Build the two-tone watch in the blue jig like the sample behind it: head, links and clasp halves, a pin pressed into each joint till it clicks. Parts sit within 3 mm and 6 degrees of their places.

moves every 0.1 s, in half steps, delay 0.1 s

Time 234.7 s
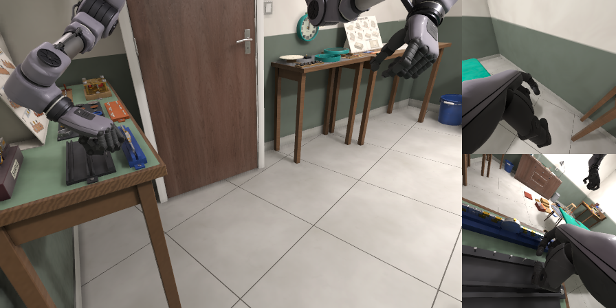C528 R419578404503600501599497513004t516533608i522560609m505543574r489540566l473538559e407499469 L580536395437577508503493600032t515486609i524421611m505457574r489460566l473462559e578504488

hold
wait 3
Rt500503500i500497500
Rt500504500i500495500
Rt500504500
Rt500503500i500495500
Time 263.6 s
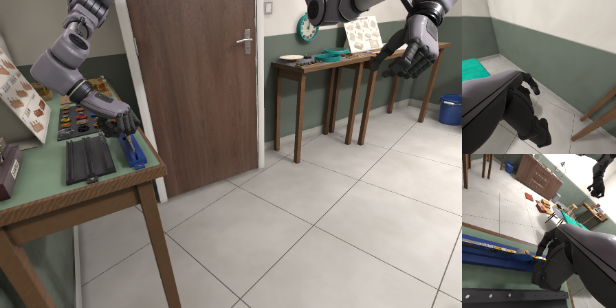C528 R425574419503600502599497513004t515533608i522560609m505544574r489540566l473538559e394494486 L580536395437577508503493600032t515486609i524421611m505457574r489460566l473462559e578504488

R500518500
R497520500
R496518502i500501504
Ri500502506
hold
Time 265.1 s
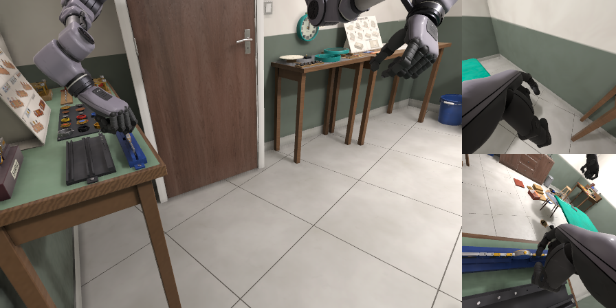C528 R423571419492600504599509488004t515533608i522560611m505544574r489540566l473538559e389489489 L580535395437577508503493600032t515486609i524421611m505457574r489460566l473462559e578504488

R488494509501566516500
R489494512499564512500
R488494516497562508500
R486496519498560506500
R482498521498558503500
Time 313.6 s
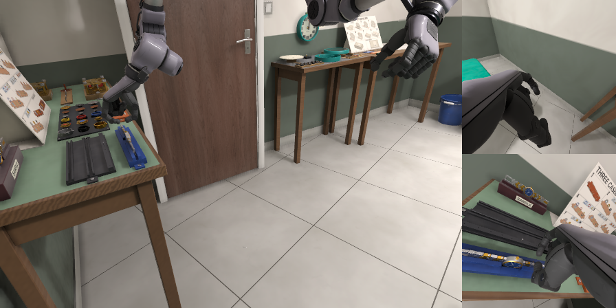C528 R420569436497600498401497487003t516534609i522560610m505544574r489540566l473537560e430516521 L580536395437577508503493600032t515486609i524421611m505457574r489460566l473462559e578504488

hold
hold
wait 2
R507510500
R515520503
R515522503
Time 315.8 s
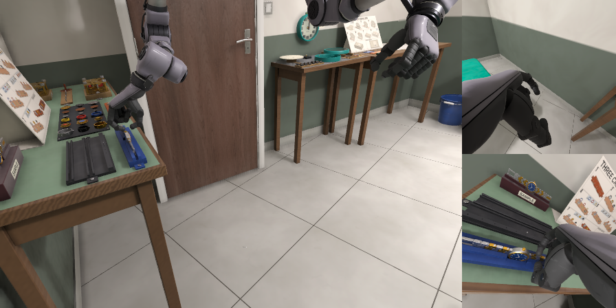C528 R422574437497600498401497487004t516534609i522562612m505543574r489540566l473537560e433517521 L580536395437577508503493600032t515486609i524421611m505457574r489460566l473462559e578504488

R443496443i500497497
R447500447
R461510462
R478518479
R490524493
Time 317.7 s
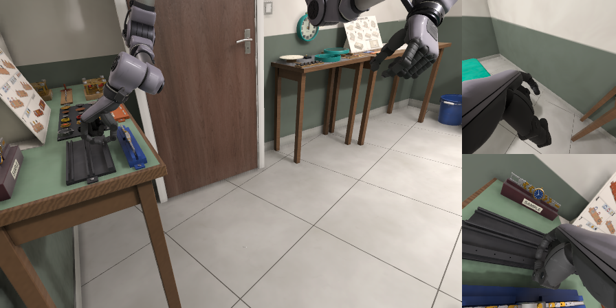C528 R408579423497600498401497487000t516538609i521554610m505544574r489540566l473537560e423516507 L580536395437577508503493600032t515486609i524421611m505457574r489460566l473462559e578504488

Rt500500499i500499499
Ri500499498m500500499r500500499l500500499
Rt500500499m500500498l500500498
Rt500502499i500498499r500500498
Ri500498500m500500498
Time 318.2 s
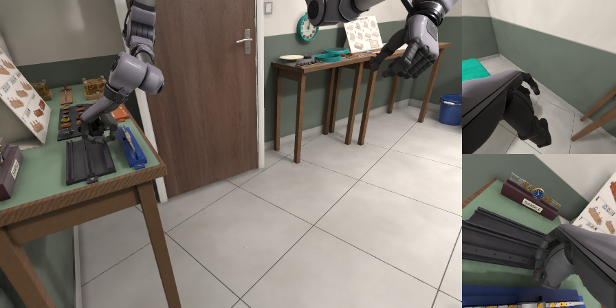C528 R408579423497600498401497487000t516539608i521552609m505544573r489540565l473537559e423516507 L580536395437577508503493600032t515486609i524421611m505457574r489460566l473462559e578504488

hold
R500496500
R500486500
R500474500
R500464500
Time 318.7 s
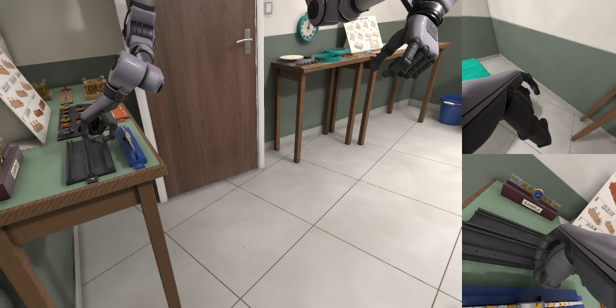C528 R408577423497600498401497487000t515539608i521551610m505544571r489540564l473537558e422515507 L580536395437577508503493600032t515486609i524421611m505457574r489460566l473462559e578504488

R506462512
R517464535
R525476553
R529490559
R523502547
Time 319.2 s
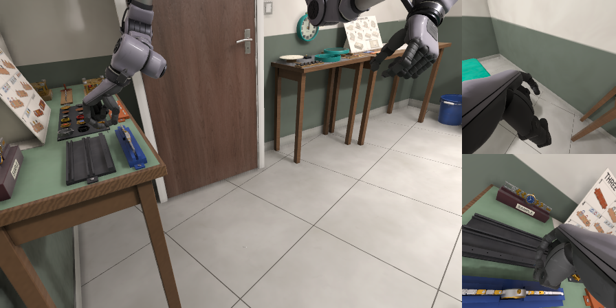C528 R411568429497600498401497487000t515540608i521551610m505544571r489540564l473537558e420514513 L580536395437577508503493600032t515486609i524421611m505457574r489460566l473462559e578504488

R514508528
R506508512
R502506504
hold
R500500500
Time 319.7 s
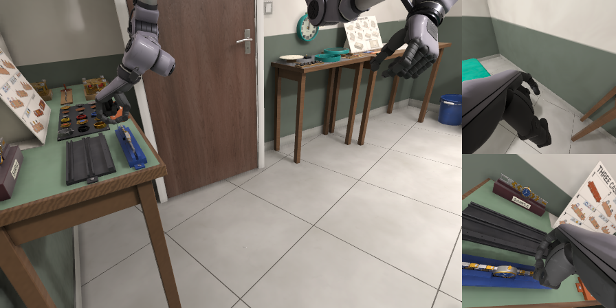C528 R415569436497600498401497487000t515540608i521551610m505544571r489540564l473537558e423514520 L580536395437577508503493600032t515486609i524421611m505457574r489460566l473462559e578504488

hold
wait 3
R495500496
R492500494
hold
hold
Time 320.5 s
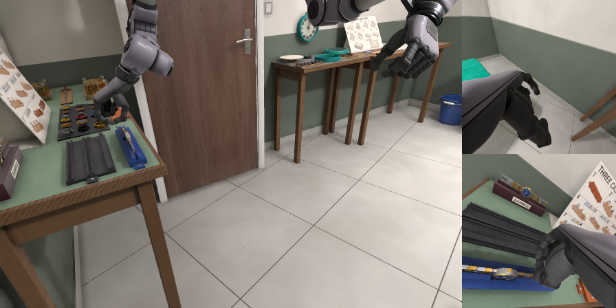C528 R413569436497600498401497487000t515540608i521551610m505544571r489540564l473537558e422514520 L580536395437577508503493600032t515486609i524421611m505457574r489460566l473462559e578504488

hold
hold
hold
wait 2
R508502506498500503500
R517502510497500508500
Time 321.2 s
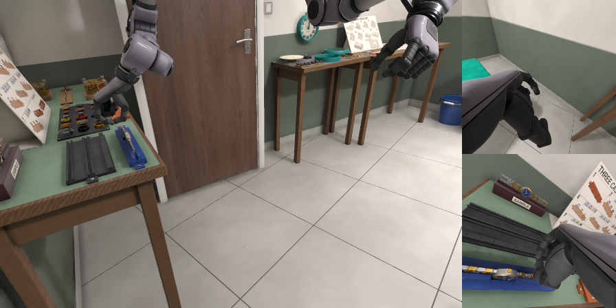C528 R414569436497600498401497487000t515540608i521551610m505544571r489540564l473537558e422514520 L580536395437577508503493600032t515486609i524421611m505457574r489460566l473462559e578504488

R522504511497500508500
R520504507495500506500
R511504505
R505504504
R500502500
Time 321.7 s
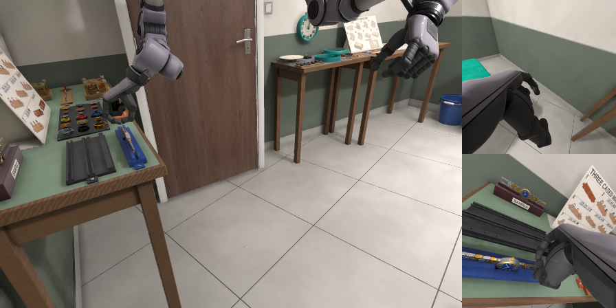C528 R418570438492600495401491487000t515540608i521551610m505544571r489540564l473537558e430516523 L580536395437577508503493600032t515486609i524421611m505457574r489460566l473462559e578504488

R500504497
R500506500
R500506500
R500504500
R500502500
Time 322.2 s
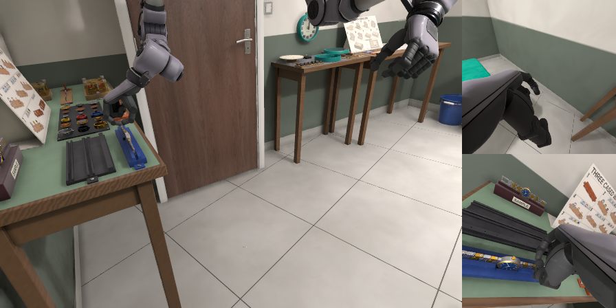C528 R418572438492600495401491487000t515540608i521551610m505544571r489540564l473537558e430516523 L580536395437577508503493600032t515486609i524421611m505457574r489460566l473462559e578504488

hold
hold
hold
hold
R500502500t501502499i500496497m500500499r500501499l500501499
R500504500t501503499m500500498r500501498l500501498
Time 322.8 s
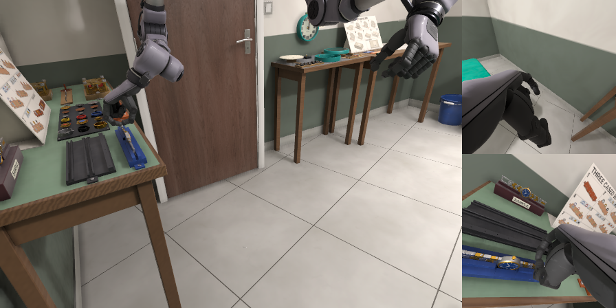C528 R418572438492600495401491487000t515540608i521551610m505544571r489540564l473538558e431516523 L580536395437577508503493600032t515486609i524421611m505457574r489460566l473462559e578504488

R502506501m500500497r500500497l500500498
R502508501m500500497r500500497l500500498
R500510503i500495497m500500497r500501498l500501498
R500512503t501504499r500501498l500501498
Rt501504499i500496498m500501498l500501498
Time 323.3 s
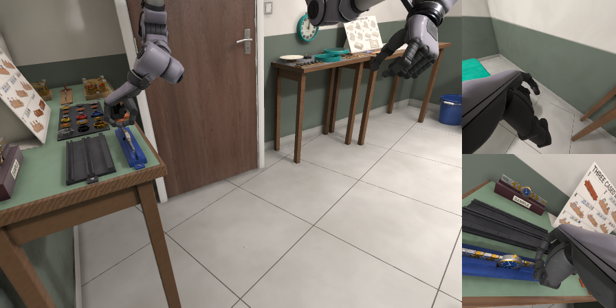C528 R418573438492600495401491487000t515540608i521550609m505544567r488541560l473539554e431516523 L580536395437577508503493600032t515486609i524421611m505457574r489460566l473462559e578504488

hold
Rm500500501
Rr500500501l500500501
hold
Rt501501499i500499498m500500502r500499502l500499502
Rt500497500i500505500m500500505r500499505l500499504
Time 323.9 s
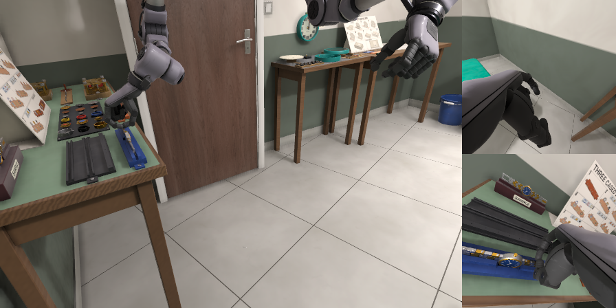C528 R418574438492600495401491487000t515540608i521551609m505544567r488542559l472539554e431516524 L580536395437577508503493600032t515486609i524421611m505457574r489460566l473462559e578504488

Rt500493500i501508500m500500506r500499505l500499505
Rt500493501i501509501m500500505r500499505l500499504
Ri500507501
Ri500502500r500500501
hold
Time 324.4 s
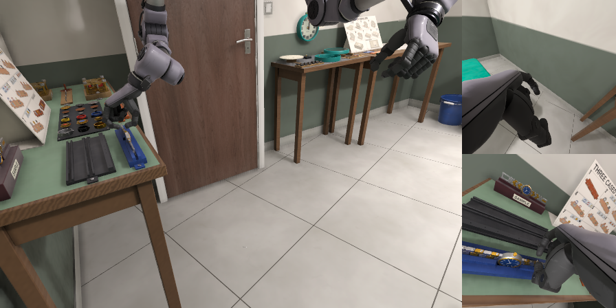C528 R418574438492600495401492487004t515533608i522560609m505544574r489540566l473538559e431516524 L580536395437577508503493600032t515486609i524421611m505457574r489460566l473462559e578504488

R500498500
R502492501502500497500
R504484505505500494500
R504480505505500494500
R504482505505500494500
R503488502
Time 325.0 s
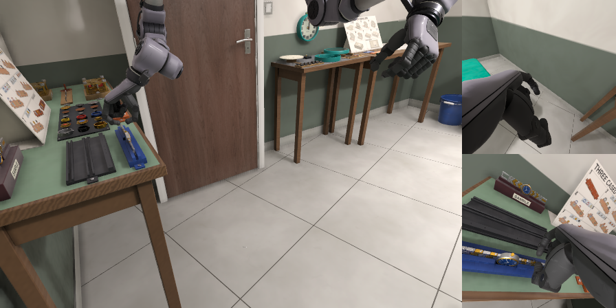C528 R419571439496600498401496487004t515533608i522560609m505544574r489540566l473538559e430515524 L580536395437577508503493600032t515486609i524421611m505457574r489460566l473462559e578504488

hold
hold
hold
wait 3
R507510500
R513518499
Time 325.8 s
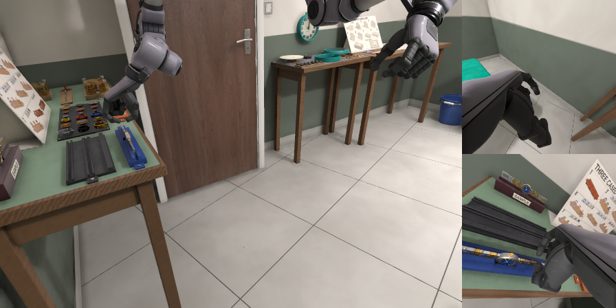C528 R419570440497600499401497487004t515533608i522560609m505544574r489540566l473538559e429515524 L580536395437577508503493600032t515486609i524421611m505457574r489460566l473462559e578504488

R513518499
R507516500
R502514501
R502514501
R500516503
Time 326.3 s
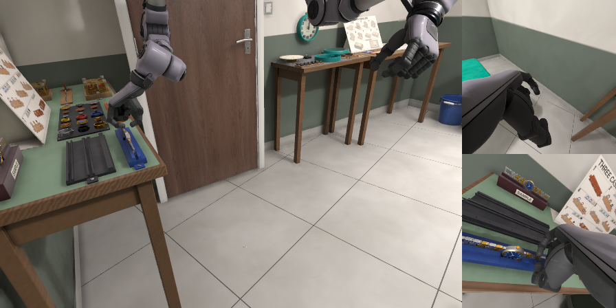C528 R421574440497600499401497487004t515533608i522559608m505544574r489540566l473538559e433516524 L580536395437577508503493600032t515486609i524421611m505457574r489460566l473462559e578504488

R502518504i500501502
Ri500502503
Ri500502504
Ri500503504
hold
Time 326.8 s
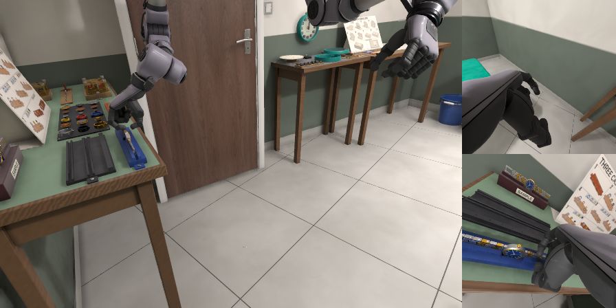C528 R421576440497600498401496487003t515533608i522558608m505544574r489540566l473538559e433517524 L579536395437577508503493600032t515486609i524421611m505457574r489460566l473462559e578504488

Ri500503504
Ri500504504
R502498504
R502486504t500499500i500505504
R500472503i500504502
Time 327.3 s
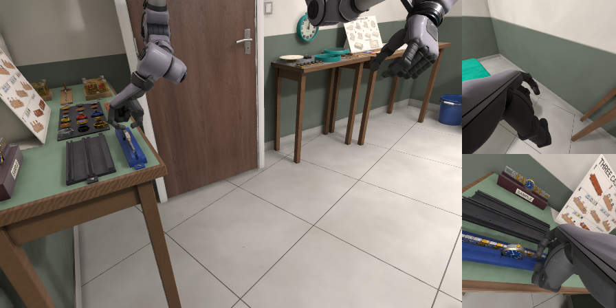C528 R422575440497600498401497487005t515533608i522561611m505544574r489540566l473538559e433517524 L580536395437577508503493600032t515486609i524421611m505457574r489460566l473462559e578504488

R498456499i500500499
R498442499i500498498
R500436500i500498498
R500442500
R500458500
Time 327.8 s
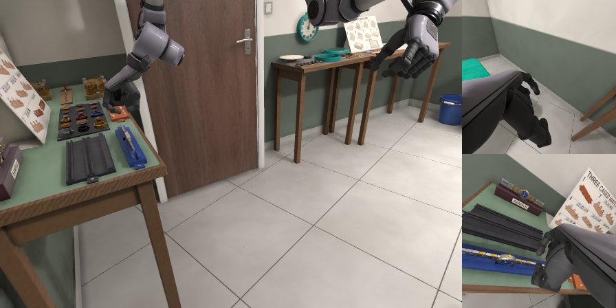C528 R421561440497600498401497487006t515532608i522561610m505544574r489540566l473538559e430515524 L580536395437577508503493600032t515486609i524421611m505457574r489460566l473462559e578504488

R500476500
hold
hold
hold
B499500502
B498502508
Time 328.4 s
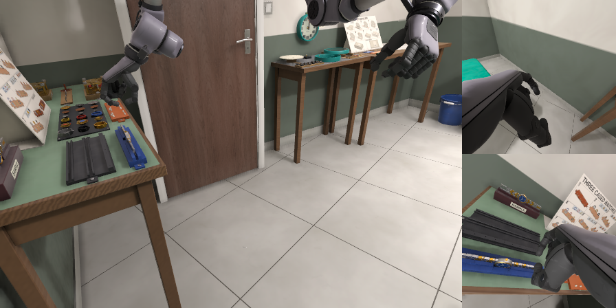C528 R421557440497600499401497487006t515532608i522561610m505544574r489540566l473538559e428515523 L580536395437577508503493600032t515486609i524421611m505457574r489460566l473462559e578504488

B496504518
B493506528
B490507537
B488509545
B486510553
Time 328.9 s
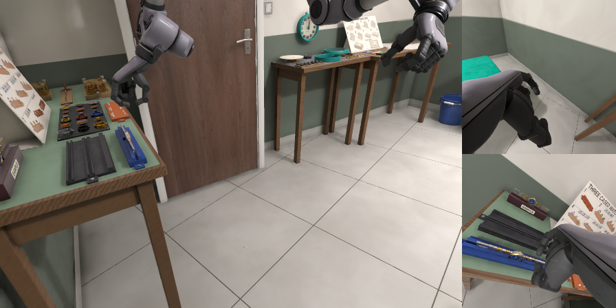C528 R432557437497600499403497477006t515532608i522561610m505544574r489540566l473538559e430515521 L594536407437577502494493600032t515486609i524421611m505457574r489460566l473462559e582504498

B484511560
B482512567
B482513570
B480514576
B479515579
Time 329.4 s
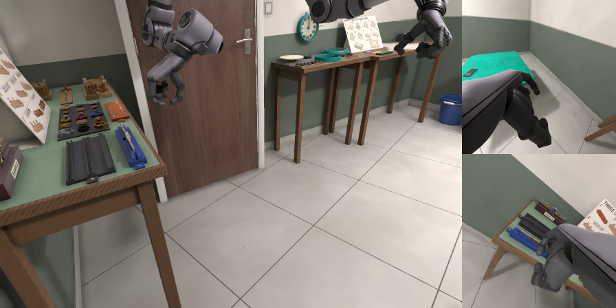C528 R459557432498600498411497455006t515532608i522561610m505544574r489540566l473538559e437515514 L623535443438577486470493595032t515486609i524421611m505457574r489460566l473462559e590504527

B479515579
B478515583
B479515580
B479515579
B479514576
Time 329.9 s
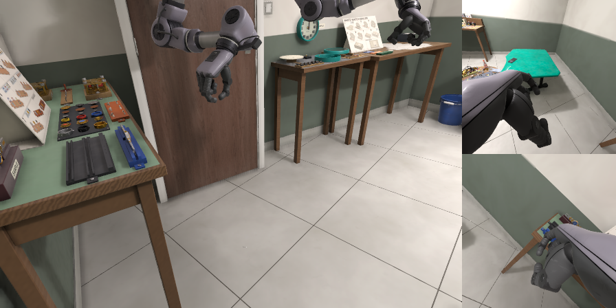C528 R494557437498600497429497430006t515532608i522561610m505544574r489540566l473538559e448515508 L647536497445577468443493582032t515486609i524421611m505457574r489460566l473462559e590504566

B480513573
B482513570
B484512564
B485511557
B487509550
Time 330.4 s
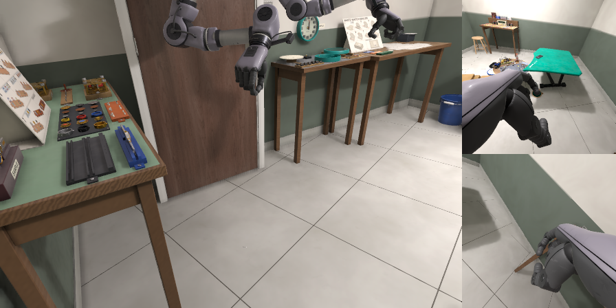C528 R521557449499600497449497414006t515532608i522561610m505544574r489540566l473538559e458515506 L654535546455577455423493564032t515486609i524421611m505457574r489460566l473462559e580504600

B489508541
B491507533
B494505524
B497503514
B499501505
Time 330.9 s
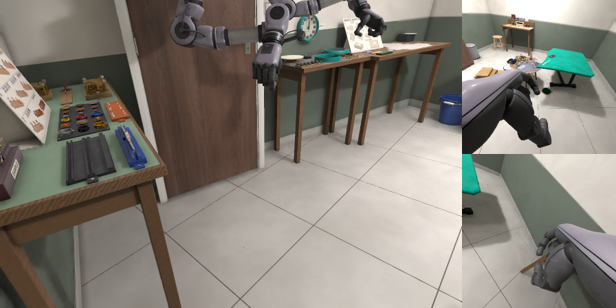C528 R533557458499600497461497408006t515532608i522561610m505544574r489540566l473538559e464515506 L652536572461577450416493553032t515486609i524421611m505457574r489460566l473462559e570504616

hold
hold
hold
hold
R498522513511484508500
R495544526525466516500
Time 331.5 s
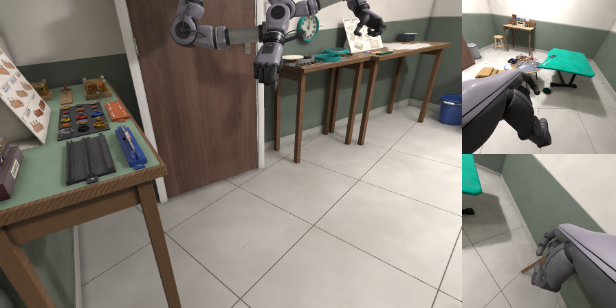C528 R533557458500600497461497408006t515532608i522561610m505544574r489540566l473538559e464515506 L652536572462577450416493553032t515486609i524421611m505457574r489460566l473462559e570504617

R492560538533452522500
R490568545539444524500
R488572551543440522500
R487568552543438519500
R484564553541438515500
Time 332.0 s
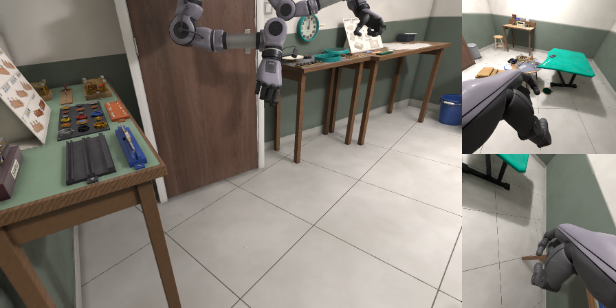C528 R530573469475594522503524403006t515532608i522561610m505544574r489540566l473538559e463515508 L652536572462577450416493553032t515486609i524421611m505457574r489460566l473462559e570504617

R480564555541436512500
R477562555540434507500
R476560559540434502500
R476558559541434498500
R476556559540434492500
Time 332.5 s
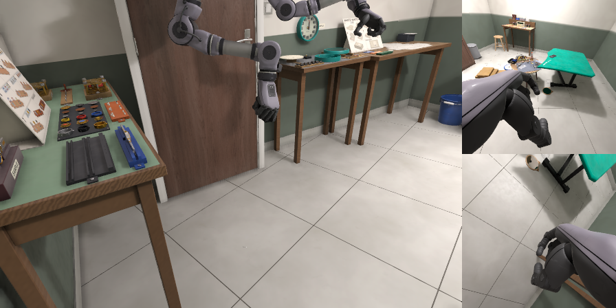C528 R523590485449580532549558435006t515532608i522561610m505544574r489540566l473538559e461514511 L652536572462577450416493553032t515486609i524421611m505457574r489460566l473462559e570504617

R473554560538434488500
R472554561537434483500
R475552561534434478500
R475552561531436471500
R475552564530438465500
